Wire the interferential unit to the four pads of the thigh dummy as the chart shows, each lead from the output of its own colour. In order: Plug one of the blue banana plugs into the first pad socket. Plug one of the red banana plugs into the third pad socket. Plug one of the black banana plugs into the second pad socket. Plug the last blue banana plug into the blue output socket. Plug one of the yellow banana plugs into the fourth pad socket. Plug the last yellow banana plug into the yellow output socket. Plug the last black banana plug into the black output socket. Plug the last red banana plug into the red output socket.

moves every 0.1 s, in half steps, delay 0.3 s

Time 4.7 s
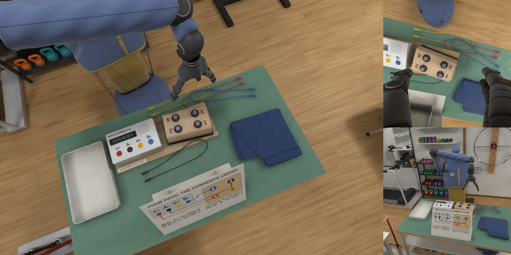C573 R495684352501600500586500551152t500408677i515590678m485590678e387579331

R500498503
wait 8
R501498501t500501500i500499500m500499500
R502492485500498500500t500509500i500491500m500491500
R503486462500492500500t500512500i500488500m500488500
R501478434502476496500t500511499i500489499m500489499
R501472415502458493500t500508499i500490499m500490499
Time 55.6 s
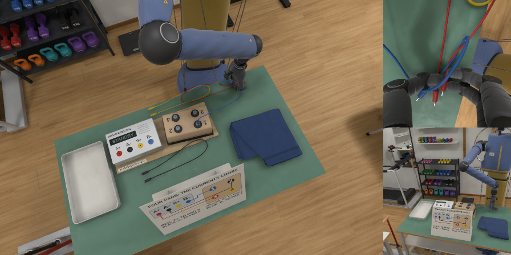C573 R552760397500600500456500590007t500479657i515508660m485509660e474615351

Rt500511497i500493495m500493496
Rt500516493i500489492m500487493
R499502504t500518491i500487492m500485492
R498496506
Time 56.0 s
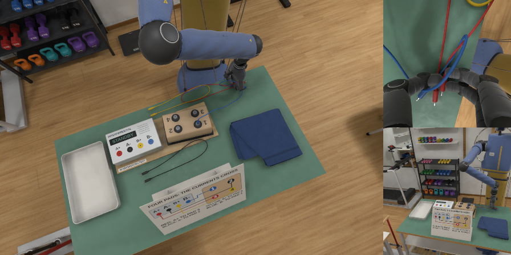C573 R552760396500600500456500590002t500481657i515504659m485508660e474615351

R498490506
R500480504t500518490i500489494m500483491
R501470503
R502460501t500518489i500488493m500482490
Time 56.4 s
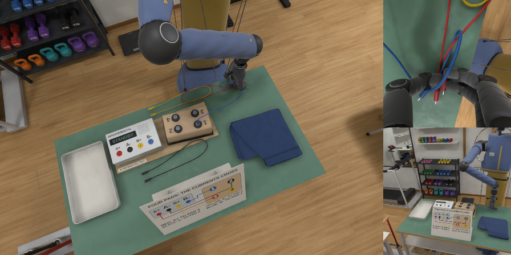C573 R552759397500600500456500590000t500482658i515502658m485508661e473615351

R504458501e502464494
R504472501e501476496
Rt500519488i500488492m500482489
R501496503
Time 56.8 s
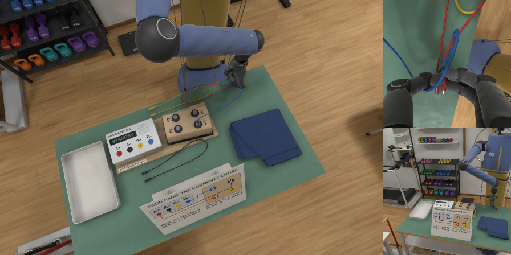C573 R552752397500600500456500590000t500483659i515501659m485508662e473609350

R501498503
hold
hold
hold
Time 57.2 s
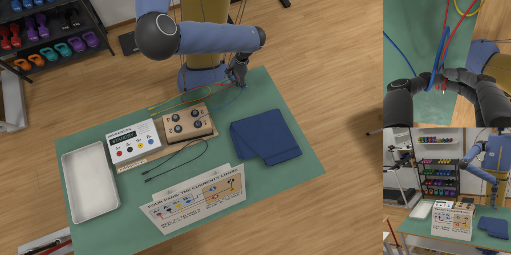C573 R552750397500600500456500590000t500483660i515501659m485508662e473608350

hold
R500476500500502500500
R497454497499508497500
R493432495497524490500
R490422494498542484500
R485426488500556478500e391478498
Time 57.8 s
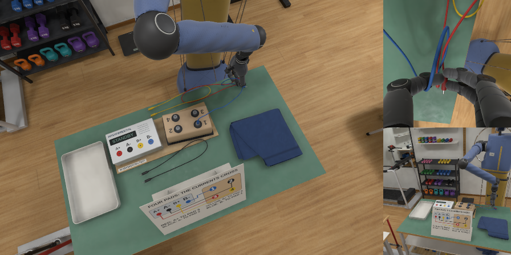C573 R551746396501600500458500591000t500483660i515501659m485508662e471605349

R485442488502564473500e377496506
R485454488505566472500e373510512
R483460489507564471500e367520521
R484462487510562469500e361522527
